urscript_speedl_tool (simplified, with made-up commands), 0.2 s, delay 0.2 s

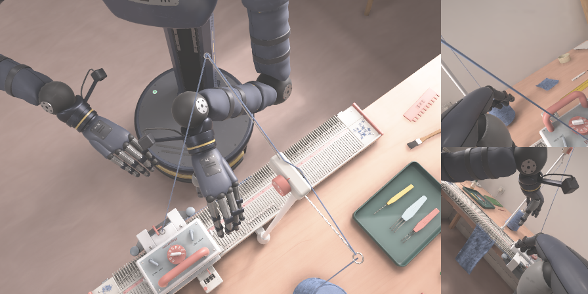R -216 844 298, 35 91 -23, 75 -42 -51, 96, tips 15 -12 123, 21 106 124, 4 106 125, -12 107 122, -28 104 102. L -32 782 148, 4 88 -47, -44 44 79, 96, tips 15 11 123, 21 -104 125, 4 -104 126, -13 -106 122, -28 -102 103. Camera 1721, -2 94 35, 100 2 0

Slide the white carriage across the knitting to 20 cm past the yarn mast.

right: speedl(in_tool([0.000, 0.000, 0.000, 0.00, 0.00, 0.00]), a=5)
right: rq_move(0)
right: set_thumb([0.000, 0.000, 0.000])
right: set_index([0.000, 0.000, 0.000])
right: set_middle([0.000, 0.000, 0.000])
right: set_ring([0.000, 0.000, 0.000])
right: set_little([0.000, 0.000, 0.000])
left: speedl(in_tool([-0.056, 0.036, -0.067, 0.00, 0.00, 0.00]), a=5)
left: rq_move(0)
left: set_thumb([0.000, 0.000, 0.000])
left: set_index([0.000, 0.000, 0.000])
left: set_middle([0.000, 0.000, 0.000])
left: set_ring([0.000, 0.000, 0.000])
left: set_little([0.000, 0.000, 0.000])
